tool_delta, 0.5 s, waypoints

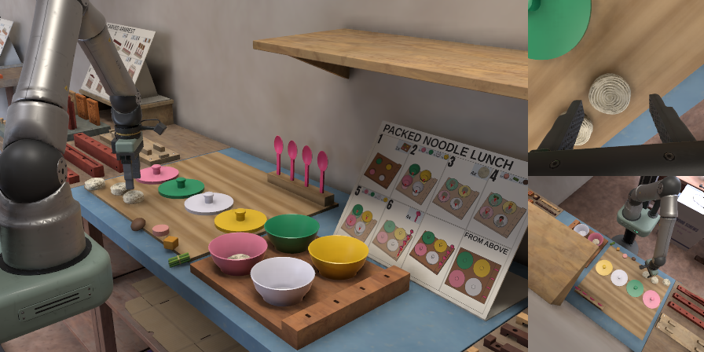R -361 575 1485, 0 100 0, -2 0 -100, 70. Base. Camera 650, -1 36 93, 100 2 0

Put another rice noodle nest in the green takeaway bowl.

R494493509500500501500 B500500500
